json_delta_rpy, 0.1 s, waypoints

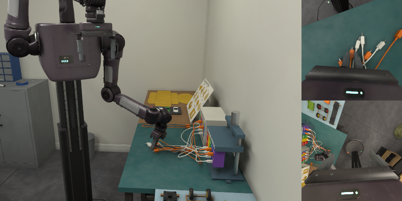R 442 36 591, 0 0 -100, 0 -100 0, 110. L 200 407 23, -26 -18 -95, -57 82 0, 13. Base. Camera 1366 -211 706, -85 44 -29, 45 89 0

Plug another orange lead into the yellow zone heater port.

{"right": {"position": {"x": 0.6, "y": 0.4, "z": 0.0}, "rotation": {"roll": 0.1, "pitch": -0.1, "yaw": 0.0}}, "left": {"position": {"x": -0.2, "y": -0.4, "z": -0.4}, "rotation": {"roll": 0.1, "pitch": 0.0, "yaw": 0.0}, "grip": 0.00}, "base": {"forward": 0.1, "left": -0.1, "turn_left": 0.0}}
